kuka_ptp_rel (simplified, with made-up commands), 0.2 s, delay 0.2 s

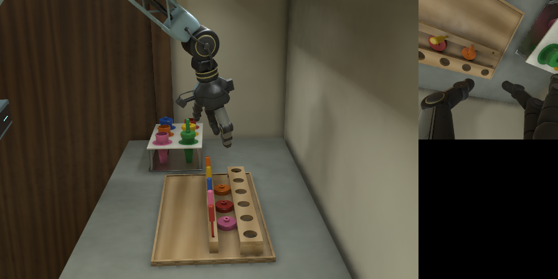R joints 35 41 35 100 -21 35 -89, 794 -72 166, 22 14 -96, -13 98 11, 59, tips 0 -42 176, 30 125 157, 0 40 178, -30 125 157. Torso joints 567. Camera 508 -1234 570, 20 92 -33, 98 -22 -2

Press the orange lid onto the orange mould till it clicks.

PTP_REL {A1 -0.64, A2 2.00, A3 -2.36, A4 -1.32, A5 0.86, A6 0.70, A7 3.50}
GRIP(60.1)
